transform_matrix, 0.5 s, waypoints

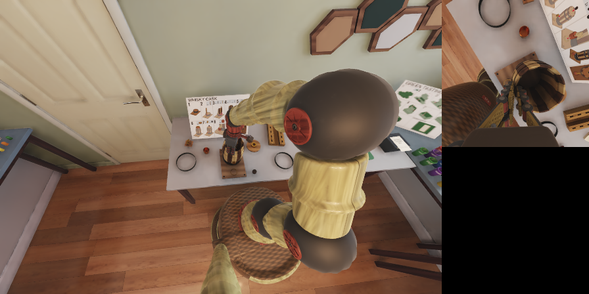R 399 15 216, -1 1 -100, 82 -58 -1, 6. Base. Camera 35 175 942, 48 -13 -87, -26 -97 0
matrix: 0.577 0.817 -0.008 0.399 0.817 -0.577 0.006 0.015 0.000 -0.010 -1.000 0.216; gripper: 0.006
base: 0.000 0.000 0.000

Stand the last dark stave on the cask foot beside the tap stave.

matrix: 0.570 0.821 -0.026 0.393 0.822 -0.570 0.001 0.014 -0.014 -0.022 -1.000 0.192; gripper: 0.000
